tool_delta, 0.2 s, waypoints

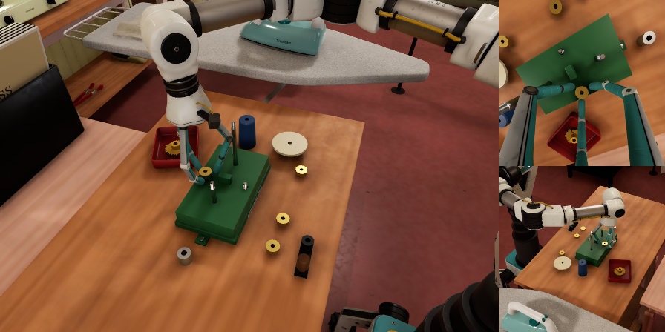R -100 536 528, 10 99 -3, -97 9 -22, 34, tips 0 -23 199, 20 12 199, -20 11 199. Camera 598, -1 70 71, 100 1 0

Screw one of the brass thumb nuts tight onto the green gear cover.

R500500500500500500499t500502500i498499500m502499500
